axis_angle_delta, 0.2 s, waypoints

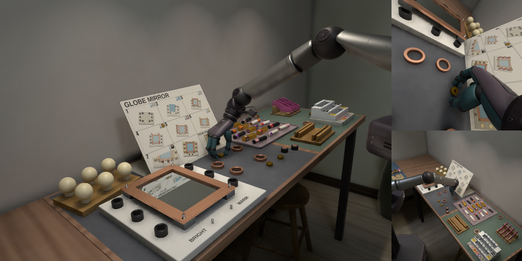R 582 383 15, 0 0 -100, -22 97 0, 32, tips 15 23 124, 23 70 126, 6 71 125, -10 40 66, -21 39 60. Base. Camera -368 701 436, 93 -22 -31, -25 -97 -6

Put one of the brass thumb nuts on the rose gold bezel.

position: 0.0 0.0 0.0; gripper: 2.5; thumb: 0.0 0.5 0.0; index: 0.0 -0.6 0.0; middle: 0.0 -0.5 0.0; little: 0.0 0.0 0.0
base: 0.0 0.0 0.0
